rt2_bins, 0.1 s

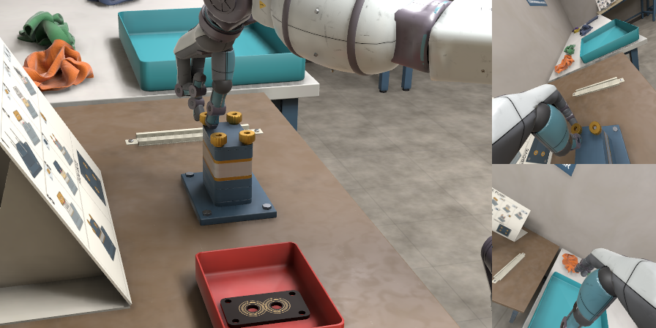R 545 -429 444, 0 0 -100, 100 0 0, 119, tips 21 -14 152, 30 130 154, 6 130 155. L 737 122 134, 1 1 -100, -50 86 0, 7, tips 21 -37 153, 24 -76 155, 8 -54 85. Camera 837 1342 585, -12 -91 -40, -99 13 1

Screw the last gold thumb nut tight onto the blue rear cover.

0 128 128 128 128 128 128 0 128 128 128 128 128 128 128 128 128 128 127 128 128 129 96 255 128 128 128 128 128 128 128 128 127
